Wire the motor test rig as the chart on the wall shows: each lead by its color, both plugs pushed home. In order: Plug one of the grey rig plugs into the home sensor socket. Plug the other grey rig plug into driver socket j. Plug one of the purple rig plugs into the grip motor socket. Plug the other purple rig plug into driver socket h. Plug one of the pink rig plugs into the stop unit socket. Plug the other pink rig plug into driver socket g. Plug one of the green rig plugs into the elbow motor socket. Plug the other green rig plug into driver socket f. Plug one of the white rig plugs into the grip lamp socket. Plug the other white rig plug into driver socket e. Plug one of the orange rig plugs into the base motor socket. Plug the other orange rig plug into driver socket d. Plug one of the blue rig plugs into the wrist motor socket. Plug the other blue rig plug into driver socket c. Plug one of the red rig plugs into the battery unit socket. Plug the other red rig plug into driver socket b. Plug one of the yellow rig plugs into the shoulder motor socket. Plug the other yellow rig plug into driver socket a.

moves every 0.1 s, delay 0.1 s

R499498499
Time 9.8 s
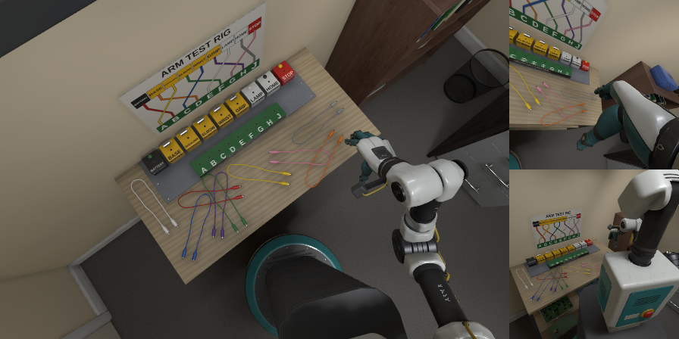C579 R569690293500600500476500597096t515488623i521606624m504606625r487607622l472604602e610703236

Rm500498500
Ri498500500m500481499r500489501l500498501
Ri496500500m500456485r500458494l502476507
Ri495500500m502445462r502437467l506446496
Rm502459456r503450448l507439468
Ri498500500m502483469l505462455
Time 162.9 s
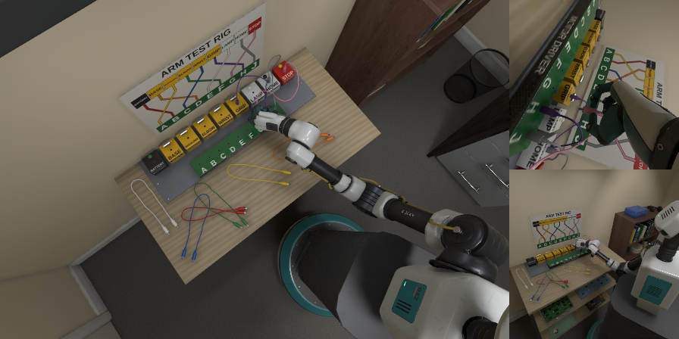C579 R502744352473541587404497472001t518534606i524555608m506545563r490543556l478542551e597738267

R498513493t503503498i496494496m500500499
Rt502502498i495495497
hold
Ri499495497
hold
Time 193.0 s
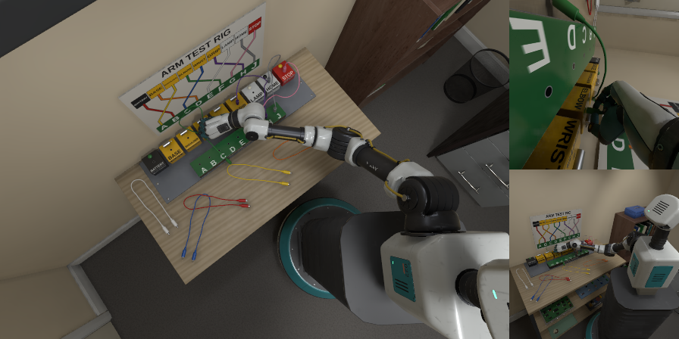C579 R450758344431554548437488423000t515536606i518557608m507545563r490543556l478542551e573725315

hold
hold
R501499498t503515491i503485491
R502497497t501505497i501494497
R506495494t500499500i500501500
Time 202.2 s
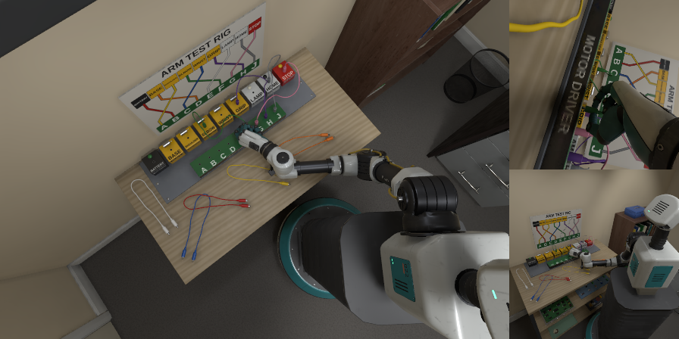C579 R492758344488539591401487493001t518535606i521556608m507545563r490543556l478541551e601739300

R502503494500500502500t504518490i502482488
R502506495500500502500t504519489i502482487
R502507497500500503500t505520488i503481487
R501509499499500503500t503520488
R501511499499500502500
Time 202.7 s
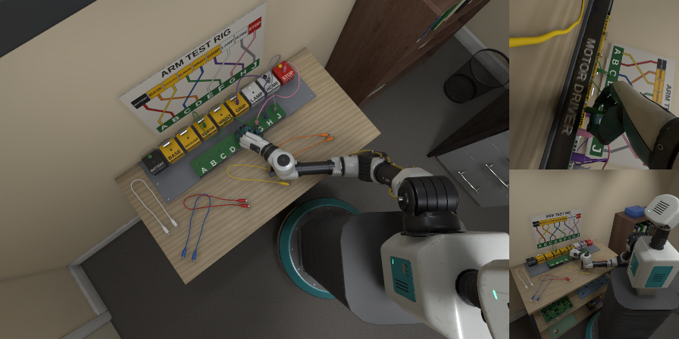C579 R493758343486538591402482492000t517535605i519556607m507545563r490543556l478541551e602739299

R501511500
hold
R502507500
R501504500500501497500
R501503500
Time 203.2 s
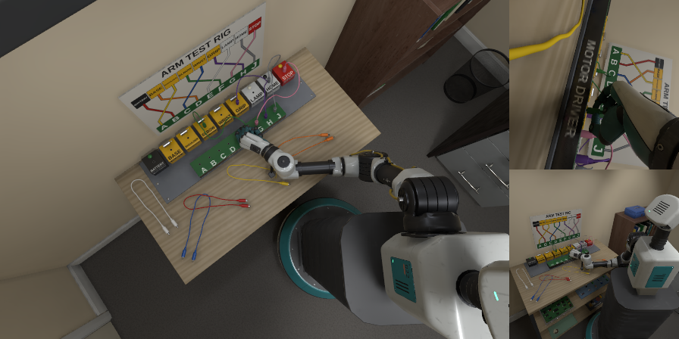C579 R492759342485538591402481492000t513536605i519556607m507545563r490543556l478541551e601739299

hold
R502503500500500499500
hold
hold
hold
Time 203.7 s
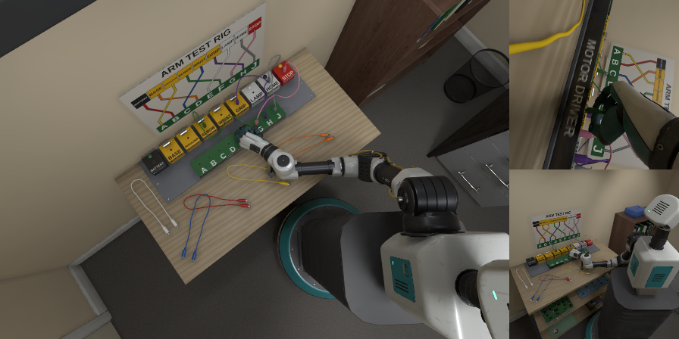C579 R492759343486538591402482492000t514536605i519556607m507545563r490543556l478541551e601739299

R501500500
R501497500500500500500
R501496500
R501496500
R501499499
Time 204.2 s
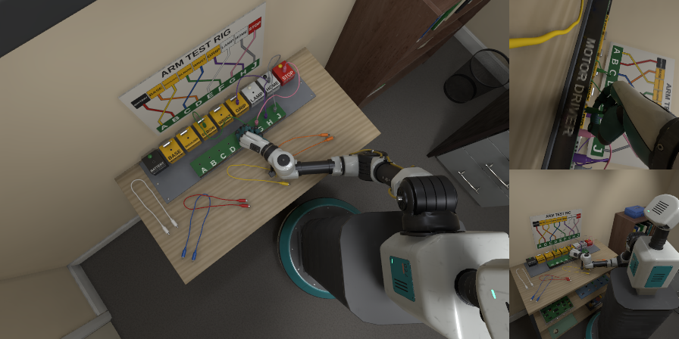C579 R492759343486539591402483493000t516535605i519556607m507545563r490543556l478541551e602739300

R501502499
R501505499
R501507499
R501510499
R502512500
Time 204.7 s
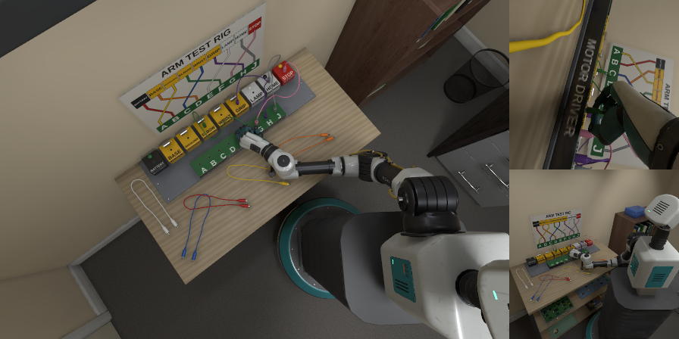C579 R492760343486538591402482492000t514536605i519556607m507545563r490543556l478541551e602739299

hold
R502508500
R502506500
R502504500
R502503500
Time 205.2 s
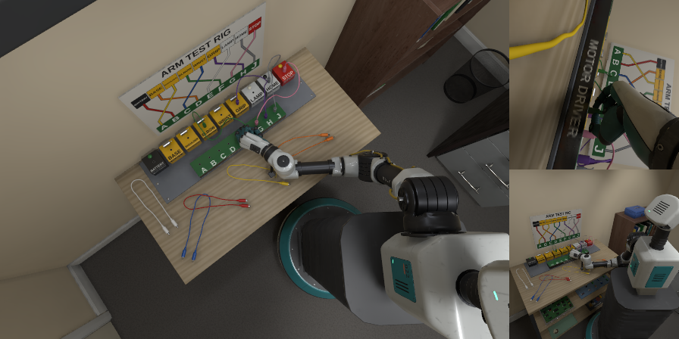C579 R492760343486538591402482492000t514536605i519556607m507545563r490543556l478541551e602739299

hold
hold
R501501499t505518489i504480487
R501498497t505513494i503486492m500500503r500499502l500500501
R501496492t504502499i501499498m500499506r500496504l500499503
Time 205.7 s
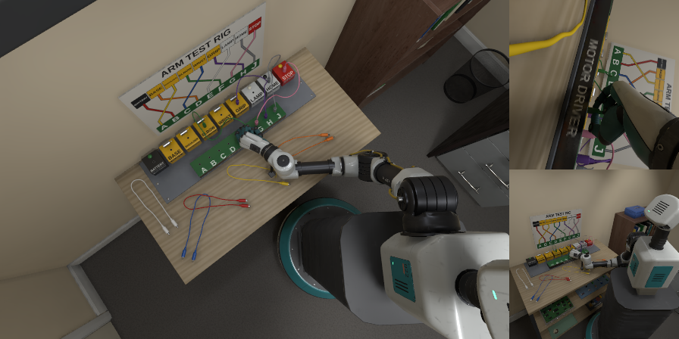C579 R492760343486539591402482492000t515536605i519556608m507545563r490543557l478541551e602739299

R502493486t503494502i499508499m500499510r500498508l500499505
R503488478t502493500i499509499m500499508r500499507l500499504
R504480473t501493501i498509500m499500506
R504471475t500497500i499504501r500500502l500500502
R503464480i500500501m500500501r500500501
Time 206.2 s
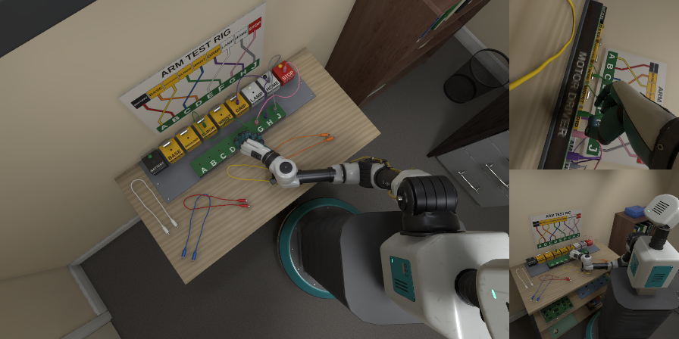C579 R494753333486539591402482492012t518528607i517567607m506543574r490540565l478540557e603742292

R501473488i500499500r500500501l501500502
hold
hold
Rl500499501
hold
B503501503
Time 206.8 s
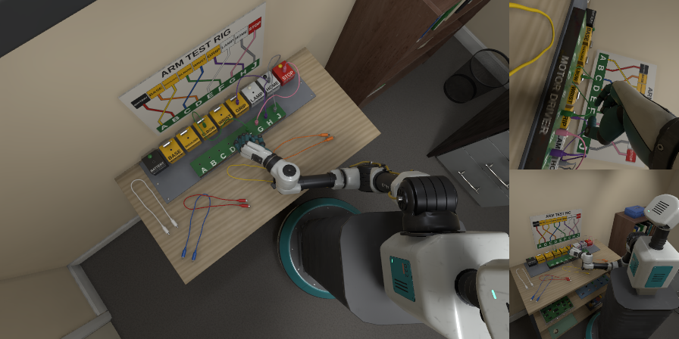C579 R494746330486539591402483492012t517528607i517566608m506543574r490540566l478539559e602743290

B510506510
B521512520
R497499497 B531518530
B539523539
B543526543
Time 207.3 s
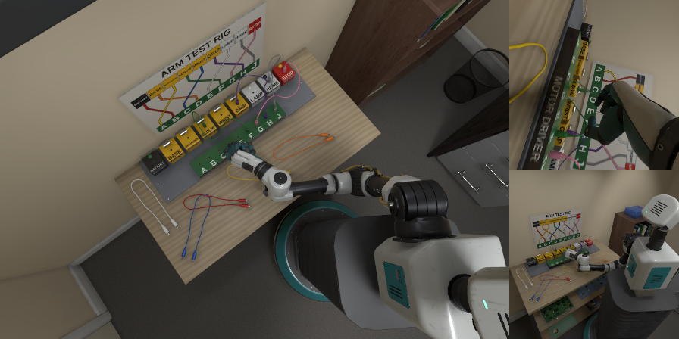C579 R478746317480539590403482486012t517528607i517566608m506543574r490540566l478539559e584743281

B547528546
B545527545
B541524541
B534520535
B526515526
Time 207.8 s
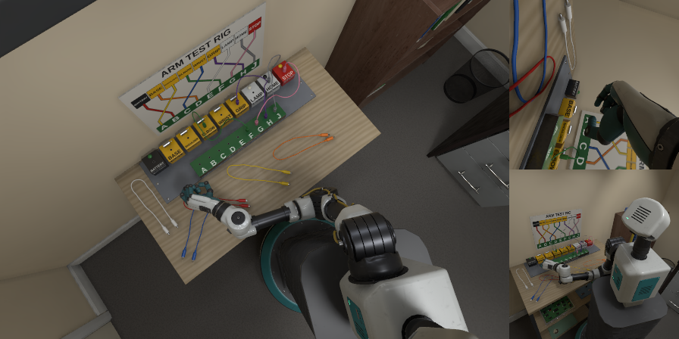C579 R441746279466538586406483471012t517528607i517566608m506543574r490540566l478539559e554743263

B515508515
hold
hold
hold
hold
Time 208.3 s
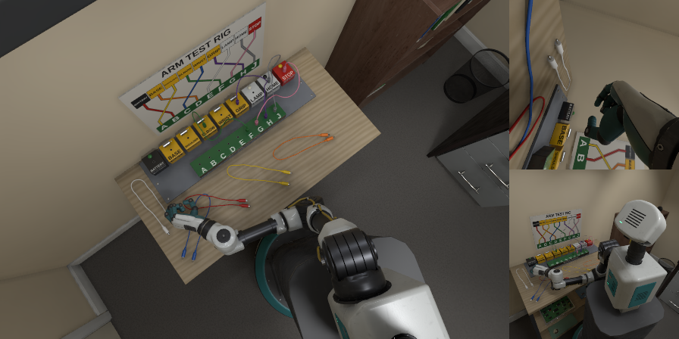C579 R435746271463539584407482467012t517528607i517566608m506543574r490540566l478539559e550743260

hold
hold
hold
hold
R498499499496499497500
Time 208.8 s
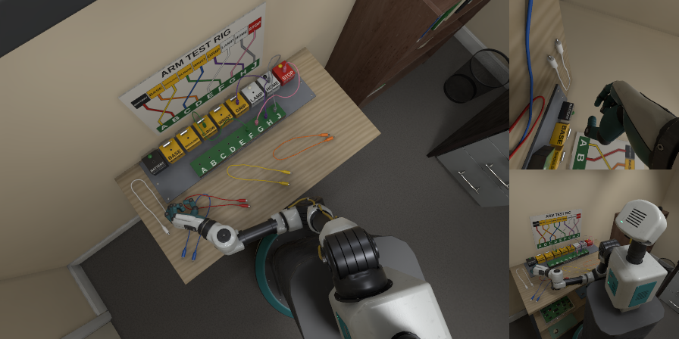C579 R434746270463539585407482467012t517528607i517566608m506543574r490540566l478539559e549743259

R494499497492498494500
R491499497487496491500
R491499497483495489500
R491499497481494487500
R491499496481494487500
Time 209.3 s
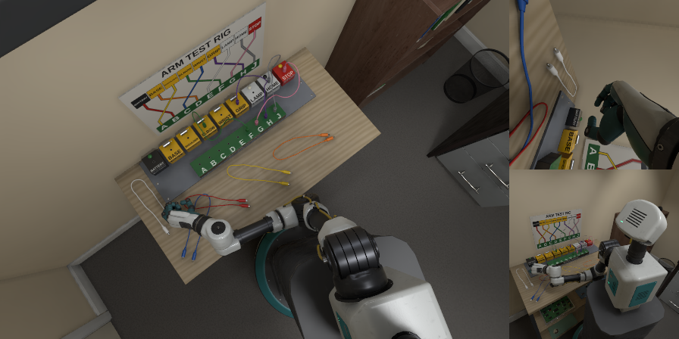C579 R431748269465560572407488465012t517528607i517566608m506543574r490540566l478539559e542740265

R491499496481494487500
R491499496480494487500
R492500497480495486500
R492501497480495486500
R492501496480494486500
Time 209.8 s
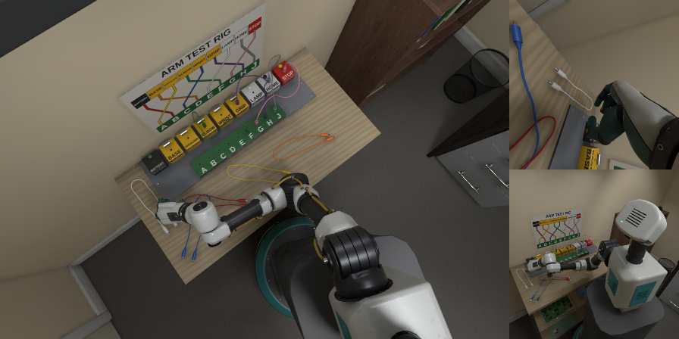C579 R427749267476586544409497458012t517528607i517566608m506543574r490540566l478539559e531728282

R491501496480494486500
R492502496479494486500
R492503495479494486500
R491504495477494485500
R491505495476493484500
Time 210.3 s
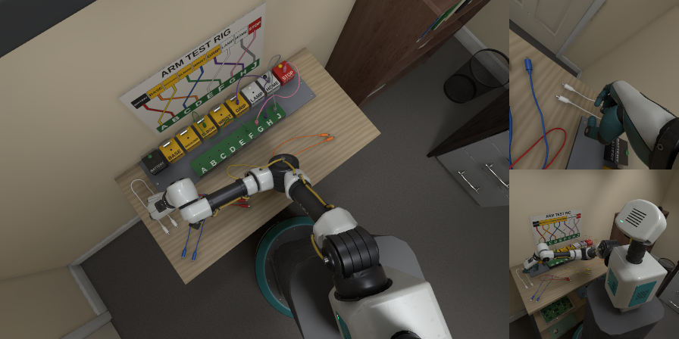C579 R423752264498600509414503448012t517528607i517566608m506543574r490540566l478539559e519717289

R492507494476493484500
R492509492475493484500
R494511491477494485500
R496511491480494487500
R499511492486496490500
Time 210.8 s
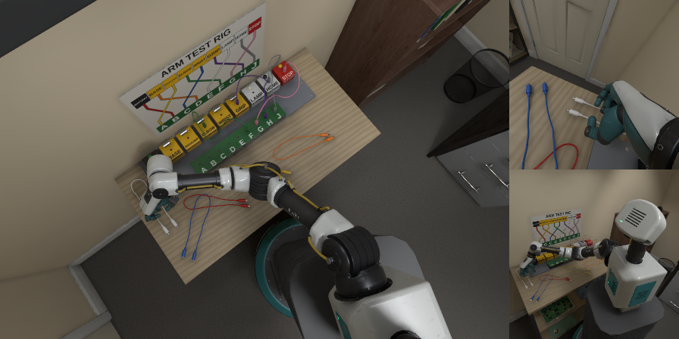C579 R419757259526592469422501438012t517528607i517566608m506543574r490540566l478539559e502713278

R501511493491497493500
R503509494496499497500
R503506495498500499500
R503502498500500500500
hold
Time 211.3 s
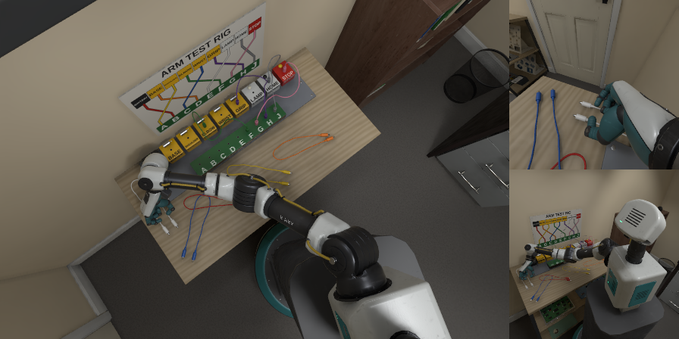C579 R420762256535584459424500435012t517528607i517566608m506543574r490540566l478539559e496711272

hold
hold
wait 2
R503498499
hold
R502498500
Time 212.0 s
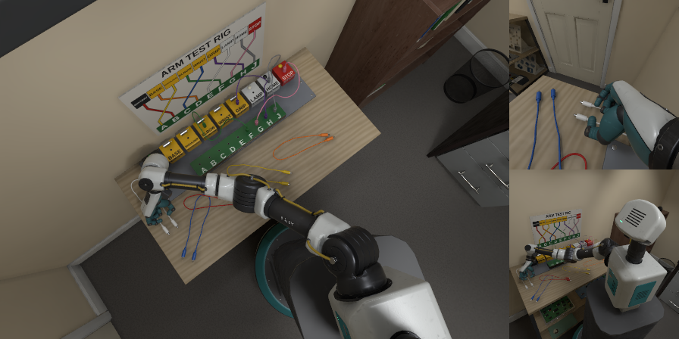C579 R420762256535585460424500435012t517528607i517566608m506543574r490540566l478539559e497712273

hold
hold
R510509492
R516521487
R516526488
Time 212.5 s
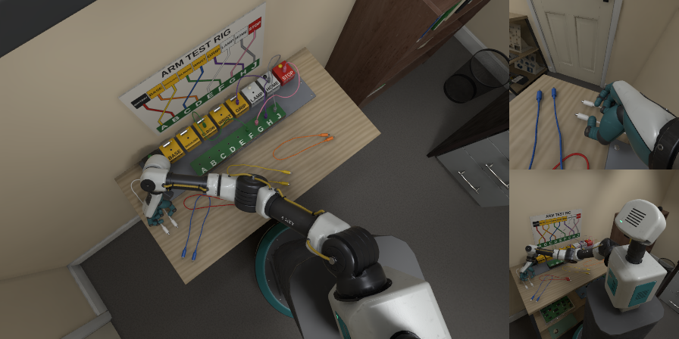C579 R423767254535585460424500435012t517528607i517566608m506543574r490540566l478539559e500715273

R508521493499500500500
R504518497
R502515499
R502508499
hold
